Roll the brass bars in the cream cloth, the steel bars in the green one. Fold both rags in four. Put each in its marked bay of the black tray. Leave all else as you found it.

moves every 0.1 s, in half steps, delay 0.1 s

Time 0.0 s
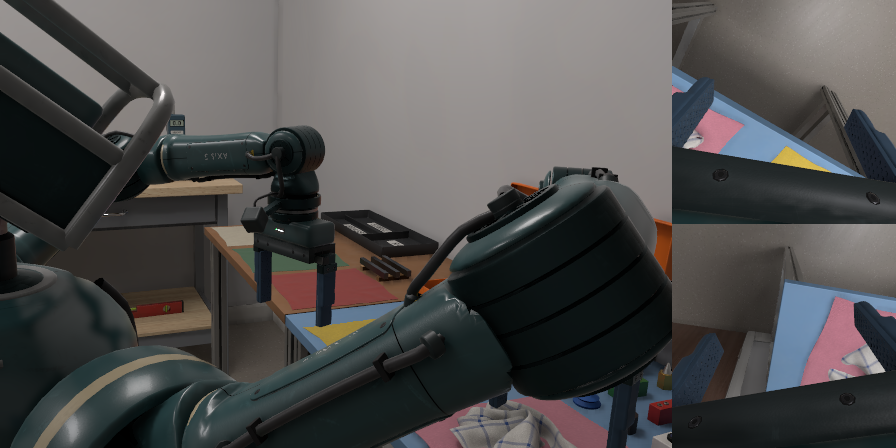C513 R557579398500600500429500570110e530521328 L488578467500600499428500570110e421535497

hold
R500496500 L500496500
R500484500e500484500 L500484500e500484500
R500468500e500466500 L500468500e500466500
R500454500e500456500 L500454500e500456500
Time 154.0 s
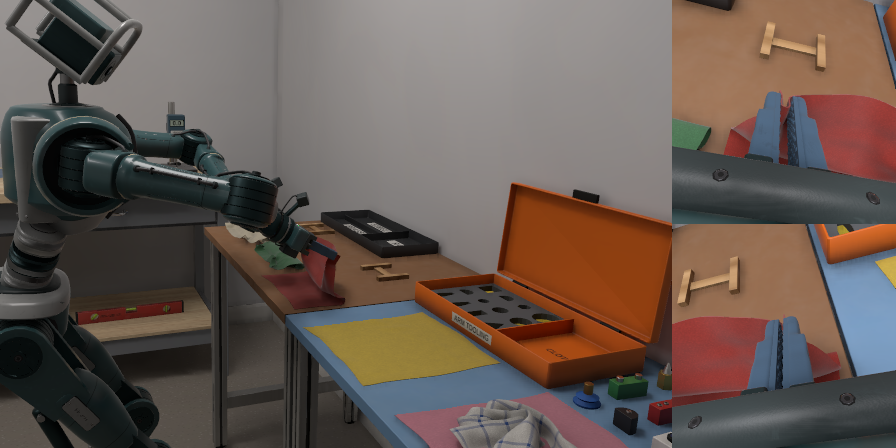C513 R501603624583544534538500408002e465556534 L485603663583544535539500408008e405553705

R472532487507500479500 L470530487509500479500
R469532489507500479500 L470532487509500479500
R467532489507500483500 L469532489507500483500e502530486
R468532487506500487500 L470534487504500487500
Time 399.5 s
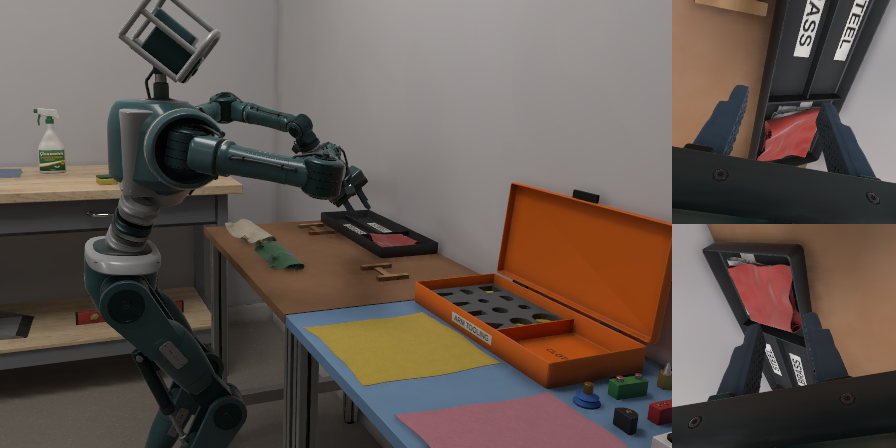C513 R521593707546579540427560467034e494553609 L494589766540590517583456535061e410530797

R492474440490508513504 L467506432495500515504e523488485
R492474438488508510500 L465504429493500515500e525486482
R492476438488506510500 L467504432494500513504e526486480
R492476436490508513500 L466510434494500513500e525494482
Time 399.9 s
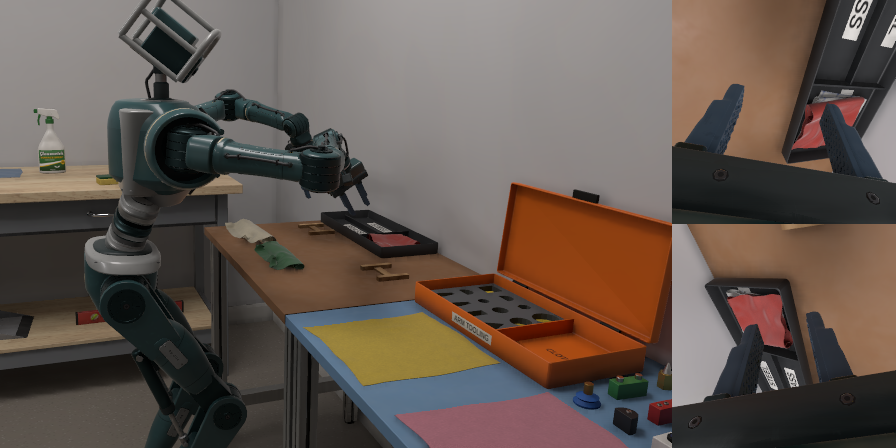C513 R519587693541586531420550467038e493548601 L487590751531594513587467536069e416527793

R490478436490508513500 L466512436493500515500
R490480436488504510500 L466514436493500515500
R491482434489504508503 L466518438496500513503
R489482429490502509500e479482452 L466522438496500513500
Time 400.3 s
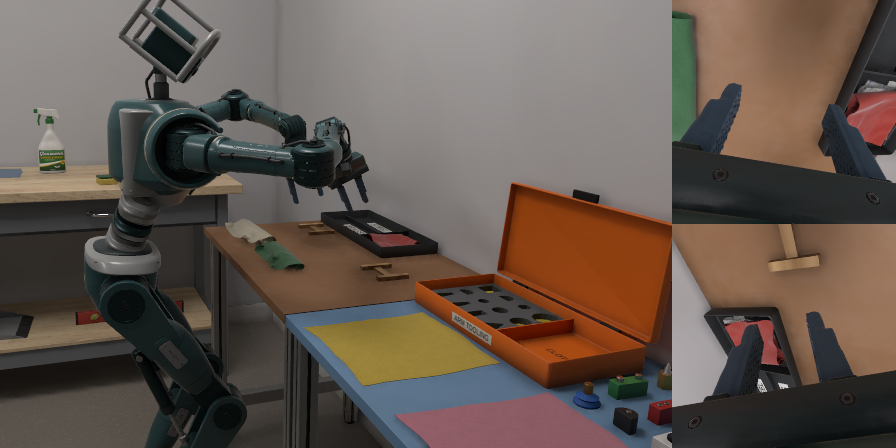C513 R517583680536590523415542467038e490545594 L480593739521597509590477538072e420528790

R489482429490500509500e474484451 L467524440494500513500
R490484427491500507500e472490451 L468528438494500513500
R489486429491500507500e470494450 L469528440494500511500
R490486427490500509500e467492452 L469528442494500513500
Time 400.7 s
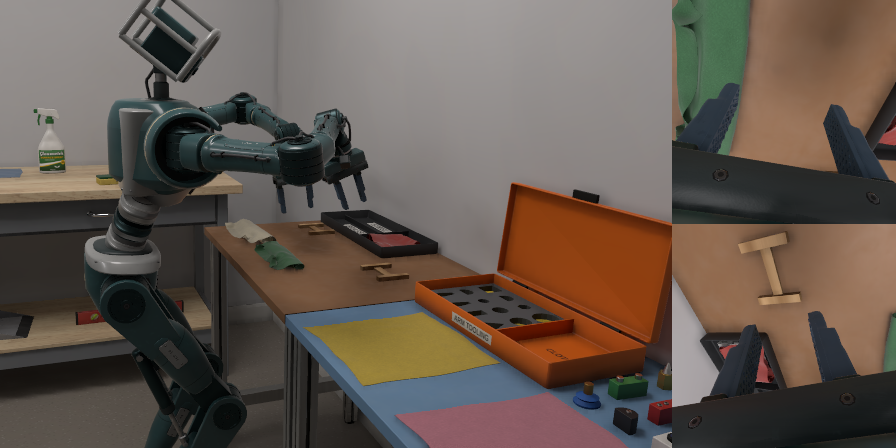C513 R514579662530594517413534465041e483542581 L472599723511599505591488539072e429530783

R490486427490500509500 L469530442494500513503
R490486427491500507500 L469530442494500513500
R489486433493500507500 L469528444494500511500
R495492459 L481516467
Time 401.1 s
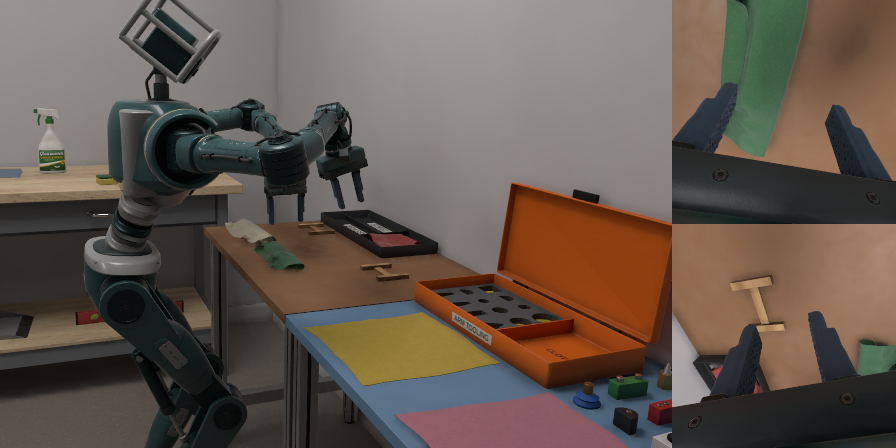C513 R512576648525596511411528463041e477541573 L466605712502600501592498539075e434534778

R500498488498500502500 L493504491500502502500e505496493
hold
hold
L500502500500500500495
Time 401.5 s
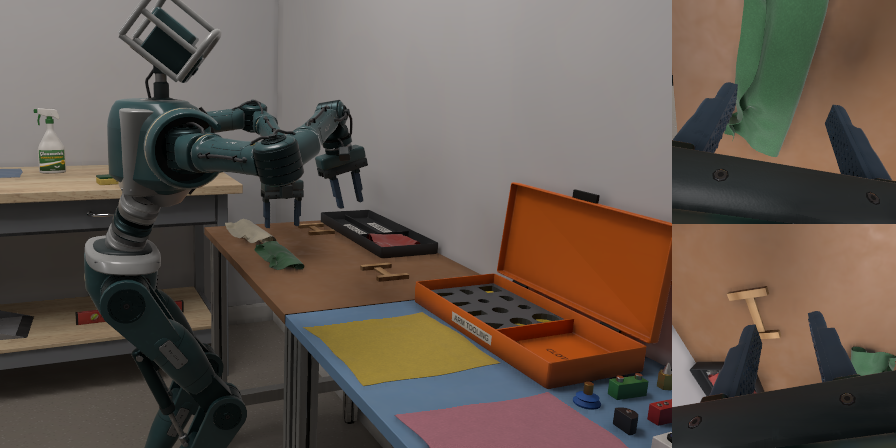C513 R511575645524597510411526462041e474540570 L464606709500600501592500538075e436535776

L502506500
R500500500 L502510500
L502510500
L502510500
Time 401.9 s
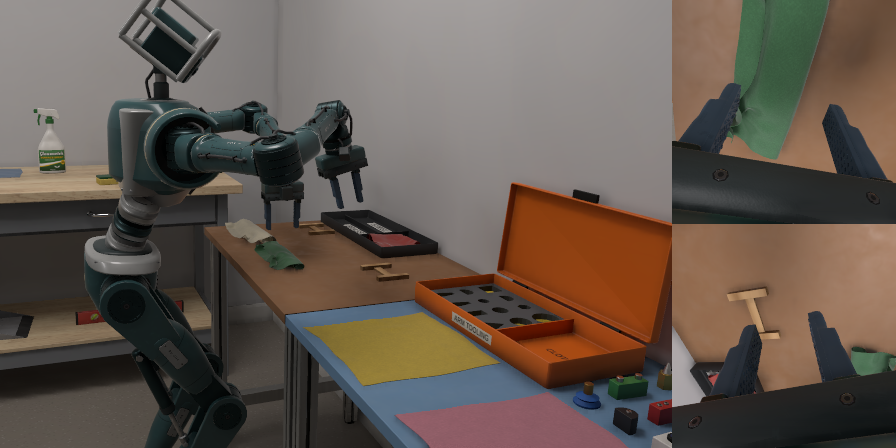C513 R511576645524597510411526462041e474540570 L465608709500600501592500538070e436536775

L502512500498498500500
L502512500
L502510500
L502510500500500500495
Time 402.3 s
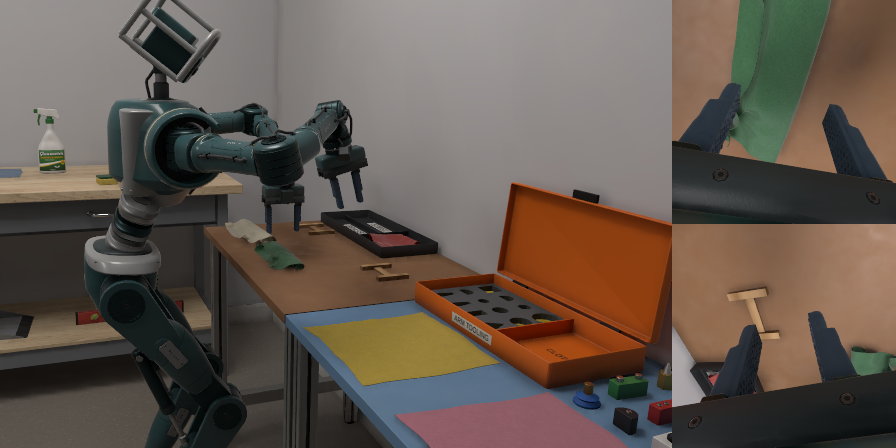C513 R511575645524597510411526462041e474540570 L465610709500600500592500539070e436537776

L502512500
L502512500
L502510500
L500510500
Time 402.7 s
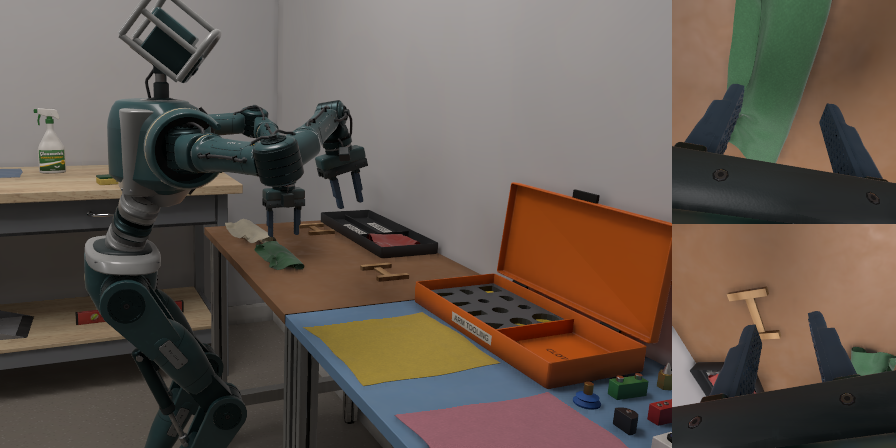C513 R511576645524597510411526462041e474540570 L466613709500600500592500539065e437539775

L500512500
L502512500
L502510500
L502510500500500500497
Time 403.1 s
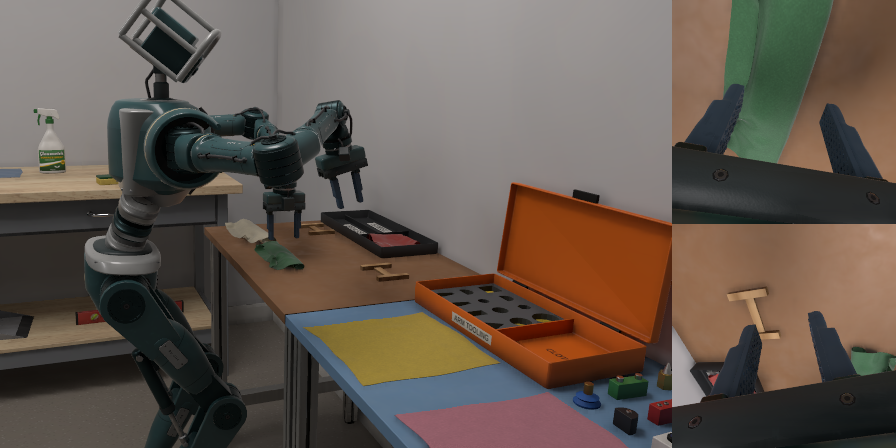C513 R511576645524597510411526462041e474540570 L466615710500600500592500539065e437540775

L502512500
L502512500
L502510500
L500510500
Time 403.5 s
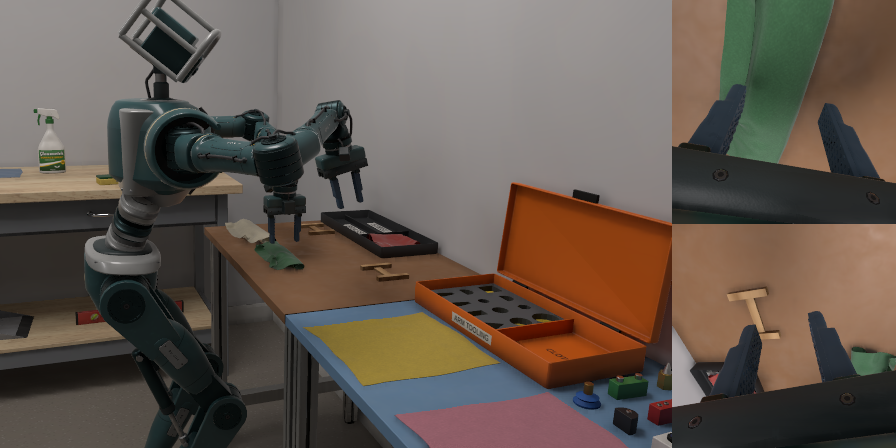C513 R511576645524597510411526462041e474540570 L466618710500600500592500539062e437542775

L500512500
L502512500
L502510500
L500510500
